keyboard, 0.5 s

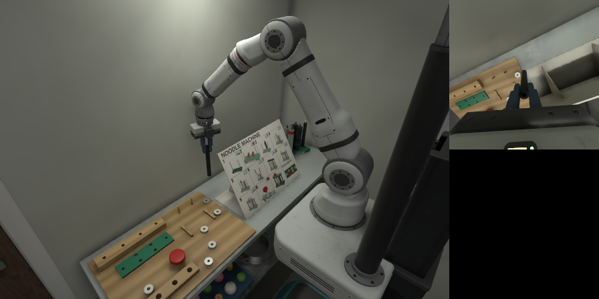R -96 554 903, -2 100 0, 90 1 43, 16. Base. Camera 810, -2 53 85, 100 4 0

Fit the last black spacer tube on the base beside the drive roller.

> d103 r34 w89 x16
